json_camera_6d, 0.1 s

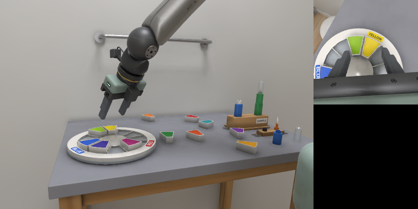R -127 23 628, -43 75 51, 66 -13 74, 61. Camera 1009, 2 -98 -19
{"arm": {"position": [-0.127, 0.023, 0.628], "rotation": [-0.623, -0.651, 0.434, 0.656, -0.133, 0.743], "gripper": 0.061}}

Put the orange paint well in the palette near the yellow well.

{"arm": {"position": [-0.106, 0.007, 0.685], "rotation": [-0.623, -0.662, 0.417, 0.646, -0.134, 0.751], "gripper": 0.061}}
